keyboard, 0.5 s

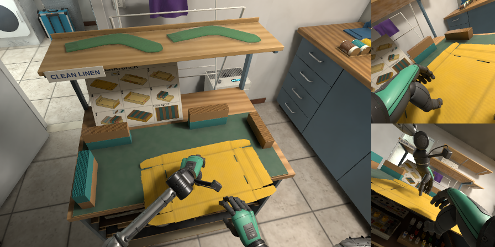R 138 740 262, -36 68 64, -16 -72 67, 48, tips 15 14 124, 21 77 126, 4 78 125, -12 77 122, -28 79 109. L 60 723 397, 21 97 15, -18 19 -96, 56, tips 15 -11 124, 21 -82 125, 4 -83 125, -12 -83 121, -28 -86 109. Base. Camera 1643, 0 74 67, 100 -1 0

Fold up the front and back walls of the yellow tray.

R> a9 f6 w36 i2 e1 x9 thumb 0 3 0 index 0 -5 0 middle 0 -3 0 ring 0 -3 0 little 0 -3 0 L> f33 z4
